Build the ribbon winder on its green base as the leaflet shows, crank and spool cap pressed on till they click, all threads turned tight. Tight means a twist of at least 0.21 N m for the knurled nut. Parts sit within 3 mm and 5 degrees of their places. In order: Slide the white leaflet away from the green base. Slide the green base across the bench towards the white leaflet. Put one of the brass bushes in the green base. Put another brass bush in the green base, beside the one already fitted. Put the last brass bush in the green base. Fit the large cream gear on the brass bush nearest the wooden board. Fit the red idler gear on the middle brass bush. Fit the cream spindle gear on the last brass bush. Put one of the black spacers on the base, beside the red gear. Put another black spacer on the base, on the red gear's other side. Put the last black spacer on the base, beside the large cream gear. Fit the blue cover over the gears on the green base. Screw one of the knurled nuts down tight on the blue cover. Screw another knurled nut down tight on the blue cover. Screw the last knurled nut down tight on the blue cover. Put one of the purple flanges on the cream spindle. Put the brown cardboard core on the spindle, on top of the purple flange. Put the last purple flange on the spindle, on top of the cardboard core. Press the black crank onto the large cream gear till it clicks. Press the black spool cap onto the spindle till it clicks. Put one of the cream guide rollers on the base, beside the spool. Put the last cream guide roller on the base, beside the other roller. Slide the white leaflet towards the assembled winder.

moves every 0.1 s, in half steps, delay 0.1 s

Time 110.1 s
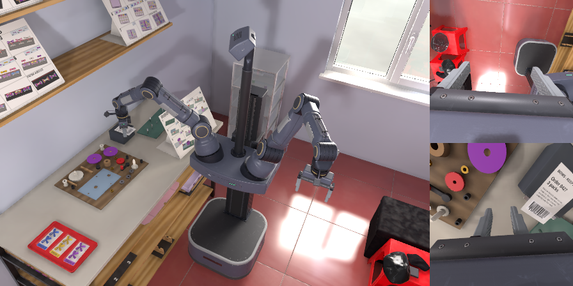C540 R374827658499600500476500597032e427722623 L606757484500600500410500545110e605700562

hold
hold
R493510483500514500500
R481522459500532500500
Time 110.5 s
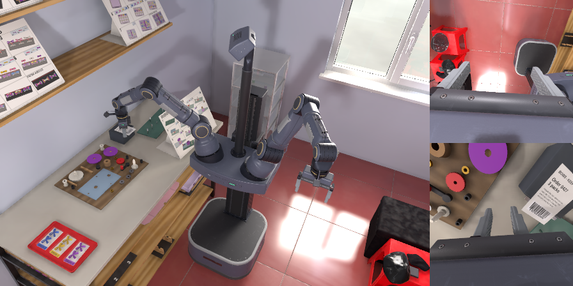C540 R374827657499600500477500597032e426723622 L606758484500600500411500545110e605700562

R469536432500550500500
R462540423500560500500
R462540425500558500500
R469534436500550500500
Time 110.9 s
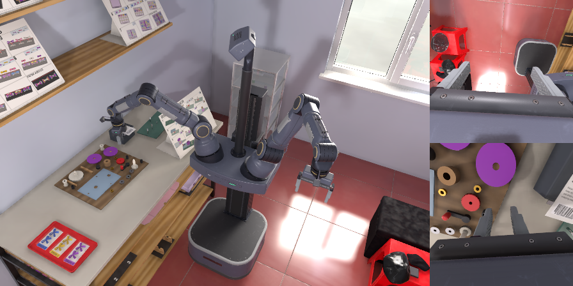C540 R366835643500600500514500599032e421730612 L606758484500600500411500545110e605700562

R478526452498536502500
R485518467498526502500
R493506487500514500500
R500500496500504500500
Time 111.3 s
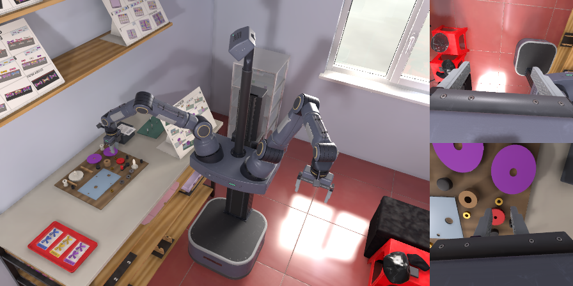C540 R362840634500600500538500593032e419735607 L606758484500600500411500545110e605700562

hold
hold
R500514502
R502532500
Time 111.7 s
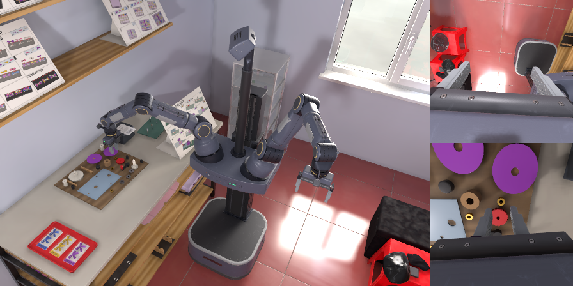C540 R362840633499600500538500592032e419735607 L606758484500600500411500545110e605700562

R502544500
R502546502
R502542502
R504534500
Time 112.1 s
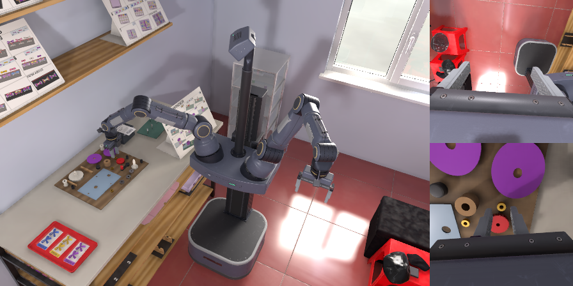C540 R362850633500600500538500592032e415741607 L606758484500600500411500545110e605700562

R502518500
R502506500
hold
R502498502500500500477
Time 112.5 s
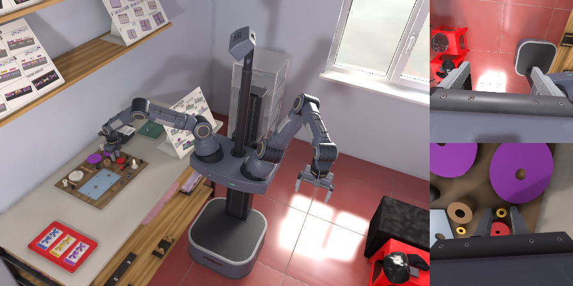C540 R362854633499600500538500592032e414743607 L606758484500600500411500545110e605700562

hold
hold
hold
R502498500
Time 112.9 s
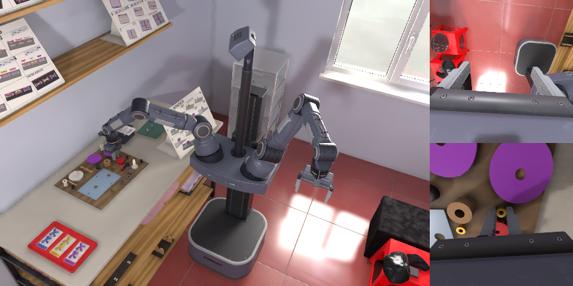C540 R362854633500600500538500592017e414743607 L606758484500600500411500545110e605700562

hold
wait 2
R509480509
R520464520500498500500e514472503
R540466543500494500500
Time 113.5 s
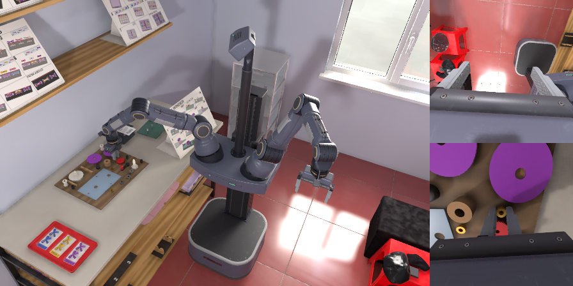C540 R363851634499600500538500592017e416739607 L606758484500600500411500545110e605700562

R557480564500490500500
R569488579500490500500
R571488581500490498500
R573488580500490498500
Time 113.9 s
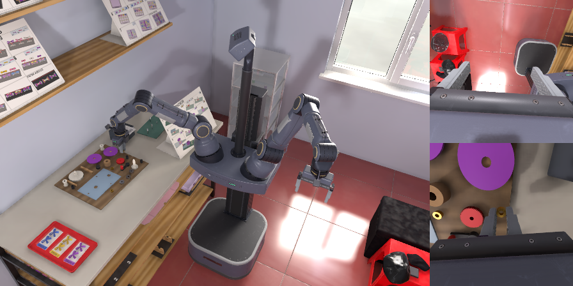C540 R375847648499600500532500595017e420732617 L606757484500600500411500545110e605700562

R573488580500490500500
R575488584500490500500
R573488584500488500500
R573488584500488500500
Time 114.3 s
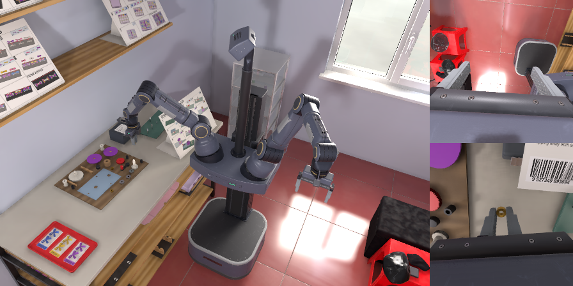C540 R390845665500600500524500597017e424726628 L606758484500600500411500545110e605700562

R571488585500488500500e516490547
R561488589500488500500
R550490596500488500500
R528490600502490500500
